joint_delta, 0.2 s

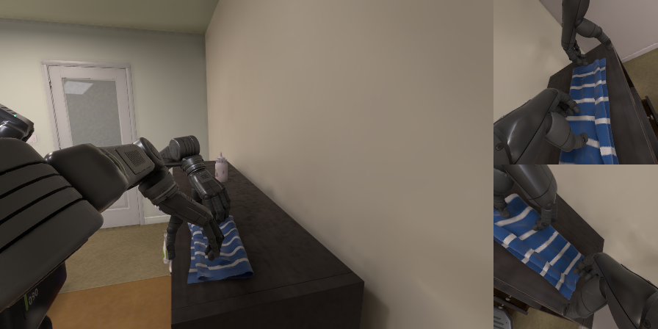R joints 135 31 -101 117 -85 86 -95, 387 -83 55, -7 -6 -100, 100 -6 -7, 63, tips 15 4 125, 21 80 125, 4 84 125, -12 83 121, -28 92 108. L joints 103 42 -73 104 100 -73 -3, 450 81 52, 12 2 -99, -39 92 -3, 43, tips 15 -16 125, 21 -72 125, 4 -75 125, -13 -78 122, -28 -76 109. Torso joints 313. Camera 345 -585 346, 30 93 -20, 95 -31 0

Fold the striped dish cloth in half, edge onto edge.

R491505496490488493494481t500509500i500488500m500488500r500488500l501486501 L517516485528454494628485t500490500i500504500m500507500r500509499l500505500
